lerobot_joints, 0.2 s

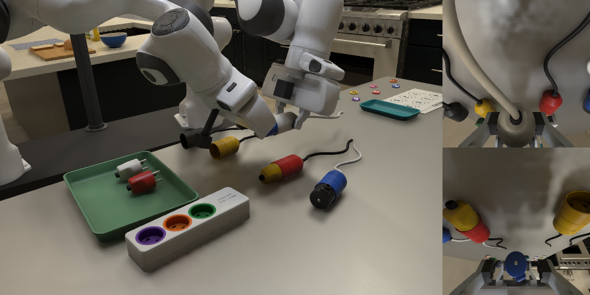R joints 26 48 11 68 27 50 -75, 705 140 92, -2 56 -83, -100 -4 0, 54. L joints 11 23 -7 104 31 54 -102, 701 249 82, 1 -38 -93, 100 4 0, 40. Camera 1352 -289 400, -80 44 -41, 51 86 -6
{"right_j1.pos": 26.1, "right_j2.pos": 48.4, "right_j3.pos": 11.0, "right_j4.pos": 67.8, "right_j5.pos": 27.5, "right_j6.pos": 49.7, "right_j7.pos": -75.2, "right_grip.pos": 68, "left_j1.pos": 11.3, "left_j2.pos": 23.4, "left_j3.pos": -6.8, "left_j4.pos": 104.5, "left_j5.pos": 31.1, "left_j6.pos": 53.6, "left_j7.pos": -101.5, "left_grip.pos": 51}

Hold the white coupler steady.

{"right_j1.pos": 26.1, "right_j2.pos": 48.4, "right_j3.pos": 11.0, "right_j4.pos": 67.8, "right_j5.pos": 27.5, "right_j6.pos": 49.7, "right_j7.pos": -75.2, "right_grip.pos": 68, "left_j1.pos": 11.3, "left_j2.pos": 23.3, "left_j3.pos": -6.8, "left_j4.pos": 104.3, "left_j5.pos": 31.1, "left_j6.pos": 53.8, "left_j7.pos": -101.5, "left_grip.pos": 38}
